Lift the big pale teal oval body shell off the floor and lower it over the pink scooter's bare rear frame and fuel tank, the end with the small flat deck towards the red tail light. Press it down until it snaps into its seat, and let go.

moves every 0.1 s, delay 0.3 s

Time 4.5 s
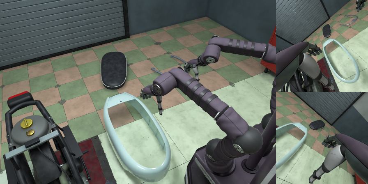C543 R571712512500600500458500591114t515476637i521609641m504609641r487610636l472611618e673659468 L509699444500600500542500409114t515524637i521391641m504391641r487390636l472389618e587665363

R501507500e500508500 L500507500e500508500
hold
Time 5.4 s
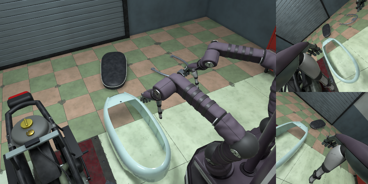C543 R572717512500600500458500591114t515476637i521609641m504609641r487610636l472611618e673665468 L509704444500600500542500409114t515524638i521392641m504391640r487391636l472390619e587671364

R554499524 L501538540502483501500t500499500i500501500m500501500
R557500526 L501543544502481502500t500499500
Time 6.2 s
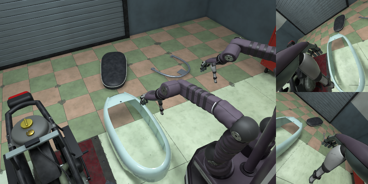C543 R607717526500600500458500591114t515476637i521609641m504609641r487610636l472611618e700667461 L510730470497600502574504433108t515519639i521397641m504396640r487396636l472393620e590665381

R541500518 L501545544503482502500e472497540
R530500513 L501543542503482501500e449501527
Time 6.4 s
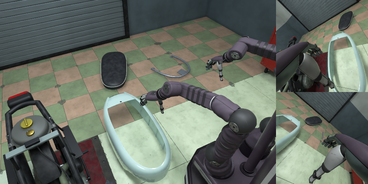C543 R617717530500600500458500591114t515476637i521609641m504609641r487610636l472611618e706668458 L511738478495600503582506443108t515519639i521397641m504396640r487396636l472393620e590663390

R520499508 L501537537502484502500e430507513
L500526529503488502500e423513500
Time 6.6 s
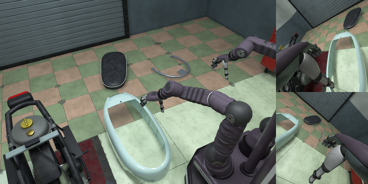C543 R625717534500600500458500591114t515476637i521609641m504609641r487610636l472611618e709669455 L511746486494600503588506452108t515519639i521397641m504396640r487396636l472393620e587662397

L499516521503491502500e415524488
L499512517503493501500e414532489
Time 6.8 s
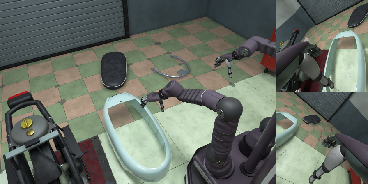C543 R629717535500600500458500591114t515476637i521609641m504609641r487610636l472611618e711670454 L512753493494600503592507462108t515519639i521397641m504396640r487396636l472393620e576663401

L500514517502493501500
L500515517502493501500
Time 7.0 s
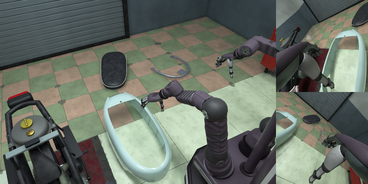C543 R630717536500600500458500591114t515476637i521609641m504609641r487610636l472611618e712670454 L512757497492600504594509467108t515519639i521397641m504396640r487396636l472393620e561666400

R501500500 L500521521501491501500
L500530531501487501500
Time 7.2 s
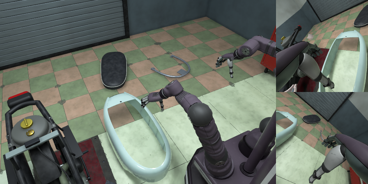C543 R630717536500600500458500591114t515476637i521609641m504609641r487610636l472611618e712670454 L512759500492600505595509471108t515519639i521397641m504396640r487396636l472393620e547672400

L501540541502483501500
L502546546502481501500
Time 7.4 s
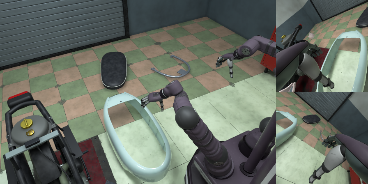C543 R630717536500600500458500591114t515476637i521609641m504609641r487610636l472611618e712670454 L512762503491599506597510476108t515519639i521397641m504396640r487396636l472393620e537678403

L502547548502480502500e468556574
L502547548502480502500e481555574
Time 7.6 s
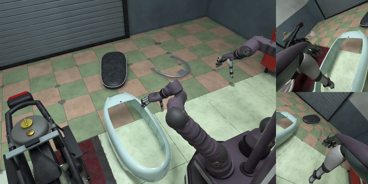C543 R630717536500600500458500591114t515476637i521609641m504609641r487610636l472611618e712670454 L512768510490599506598510486108t515519639i521397641m504396640r487396636l472393620e527687413

L501548547502480502500e491554572
L501548546502480502500e500553568
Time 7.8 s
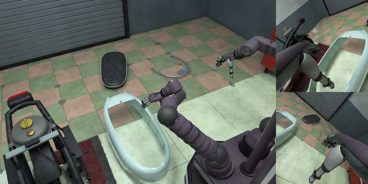C543 R630717536500600500458500591114t515476637i521609641m504609641r487610636l472611618e712670454 L512776518489599506599511498108t515519639i521397641m504396640r487396636l472393620e521696426

R500499499 L501549544502481502500e507552564
L501551542502482502500e513552559
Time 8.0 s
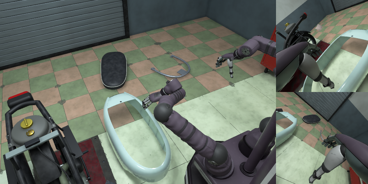C543 R630717536500600500458500591114t515476637i521609641m504609641r487610636l472611618e712670454 L513784526488599505599512510108t515519639i521397641m504396640r487396636l472393620e520706438

L500554538502484502500e516553553
L500557533502486502500
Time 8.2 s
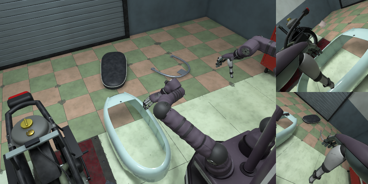C543 R630717536500600500458500591114t515476637i521609641m504609641r487610636l472611618e712670454 L513793534486599504597512522108t515519639i521397641m504396640r487396636l472393620e521715450

L500557526502489502500
L501554518502492501500
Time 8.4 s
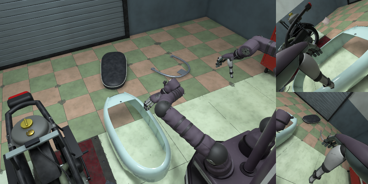C543 R630717536500600500458500591114t515476637i521609641m504609641r487610636l472611618e712670454 L514802541485599504594513532108t515519639i521397641m504396640r487396636l472393620e524724459

L500547510e509534517
L500537504e504526509
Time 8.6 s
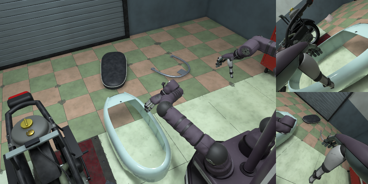C543 R630717536500600500458500591114t515476637i521609641m504609641r487610636l472611618e712670454 L514812546484599503591514539108t515519639i521397641m504396640r487396636l472393620e528732466

L500525501e502517505
Le500511502
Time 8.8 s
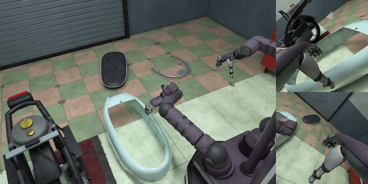C543 R630717536500600500458500591114t515476637i521609641m504609641r487610636l472611618e712670454 L514821548484599503590514542108t515519639i521397641m504396640r487396636l472393620e531738470

hold
hold
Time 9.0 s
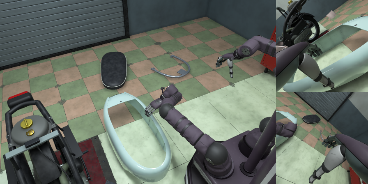C543 R630717536500600500458500591114t515476637i521609641m504609641r487610636l472611618e712670454 L514827549483599503590514542108t515519639i521397641m504396640r487396636l472393620e531742471

hold
hold
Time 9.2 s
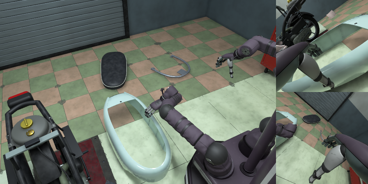C543 R630717536500600500458500591114t515476637i521609641m504609641r487610636l472611618e712670454 L514828549483599504590514542108t515519639i521397641m504396640r487396636l472393620e531743471

hold
hold
R500499499 L500499499
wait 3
